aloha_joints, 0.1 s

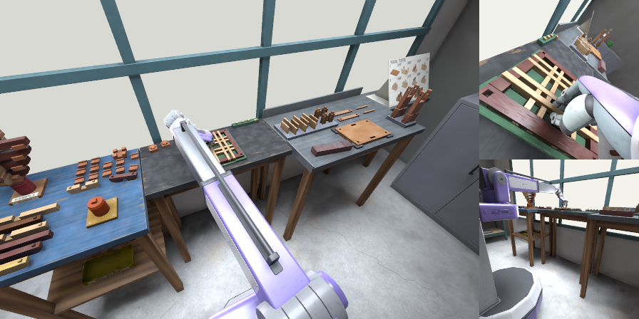R joints -7 94 259 -38 -97 94, 802 -20 851, 2 -2 -100, -1 -100 2, 7, tips 15 36 121, 23 57 122, 6 58 122, -8 29 65, -17 31 56. Torso joints 501. Base. Camera 32 138 1487, 67 -30 -68, -41 -91 0
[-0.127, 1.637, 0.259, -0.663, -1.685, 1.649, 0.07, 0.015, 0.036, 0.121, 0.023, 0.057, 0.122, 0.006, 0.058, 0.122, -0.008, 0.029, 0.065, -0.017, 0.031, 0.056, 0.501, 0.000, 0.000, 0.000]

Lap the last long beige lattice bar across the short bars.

[-0.127, 1.636, 0.259, -0.663, -1.685, 1.649, 0.00, 0.016, 0.044, 0.118, 0.023, 0.053, 0.121, 0.006, 0.053, 0.121, -0.008, 0.029, 0.063, -0.016, 0.031, 0.057, 0.501, 0.000, 0.000, 0.000]
